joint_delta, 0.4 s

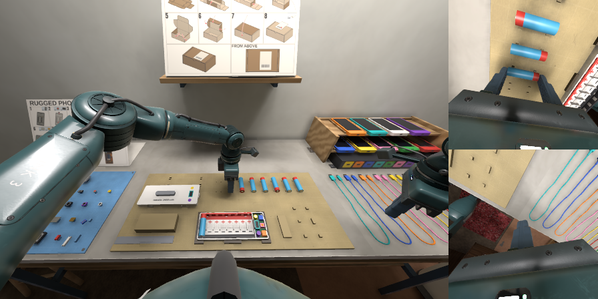R joints 109 96 -104 122 -89 95 -19, 317 -425 140, 0 0 -100, 72 -70 0, 0. L joints 99 0 -122 70 112 -64 153, 499 -24 34, -1 -1 -100, -100 -1 1, 64. Torso joints 403. Base. Head 0 38. Camera 116 0 494, 79 0 -61, 0 -100 0

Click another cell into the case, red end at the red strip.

L526524524542493478428487 E501500
